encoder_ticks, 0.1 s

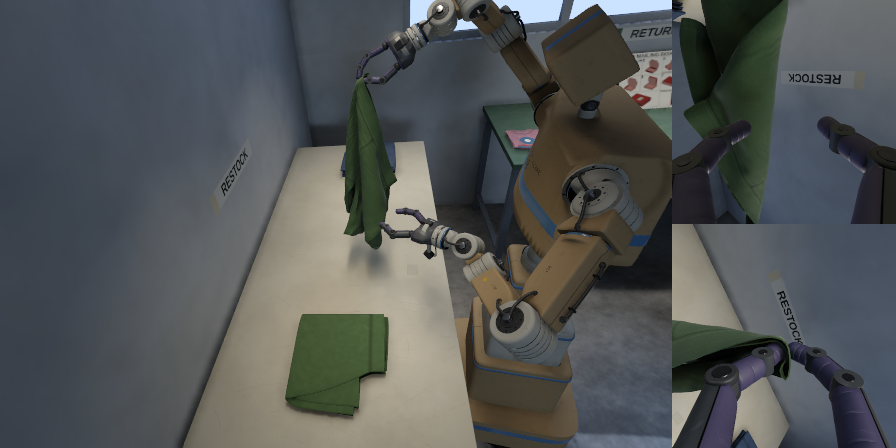R joints 141 -3 -93 51 -73 3 162, 562 -31 1472, 83 21 -51, 55 -32 77, 0, tips 0 -6 147, 0 9 148. L joints 48 52 -89 130 39 -36 -48, 468 136 1125, 87 -49 -8, 50 87 0, 59, tips 0 38 146, 0 -38 146. Torso joints 586. Base. Camera 351 953 1790, 26 -73 -63, -96 -24 -11
3653,2017,994,2625,1214,2078,3892,0,0,-6,147,0,9,148,2594,2640,1037,3531,2487,1639,1496,59,0,38,146,0,-38,146,586,0,0,2048

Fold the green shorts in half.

3632,2016,1015,2621,1222,2033,3978,0,0,27,124,0,-37,113,2594,2640,1037,3531,2487,1640,1496,60,0,38,146,0,-38,146,586,0,0,2048
